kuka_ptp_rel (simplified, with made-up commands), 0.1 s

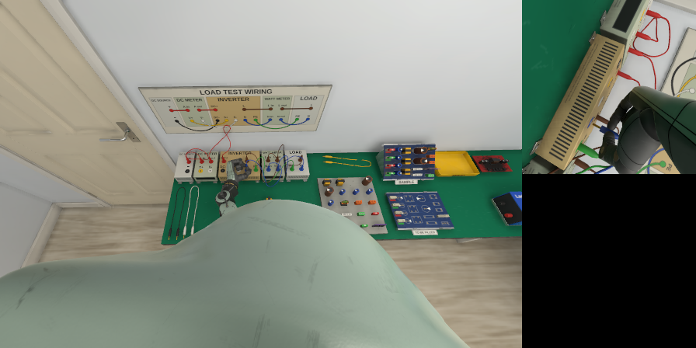R joints -41 4 63 -95 -36 26, 601 225 96, 79 -54 -29, 55 83 -5, 0, tips 23 44 128, 25 68 130, 8 55 75, -14 52 67. Torso joints 840. Base. Head 15 61. Camera 93 17 1002, 46 12 -88, 26 -97 0

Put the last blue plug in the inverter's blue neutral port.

PTP_REL {A1 -0.01, A2 0.18, A3 -0.71, A4 -0.72, A5 -0.07, A6 0.90}
GRIP(0.2)
